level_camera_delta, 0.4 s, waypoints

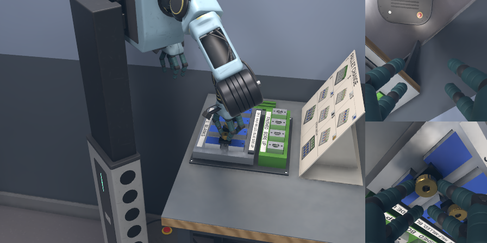R 130 871 1262, 11 99 8, -56 0 83, 22, tips 19 -19 131, 19 20 131, -19 9 129, -19 -11 128. L -58 817 1607, 0 100 0, -59 0 81, 52, tips 19 34 131, 19 -34 131, -19 -34 131, -19 34 131. Base. Camera 922, -2 55 84, 100 3 0

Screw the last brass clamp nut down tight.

R501499483500623500486t500506498i500492497m500500500r500500500 L500500500500500500499i500500500m500500500r500500500 B500500500
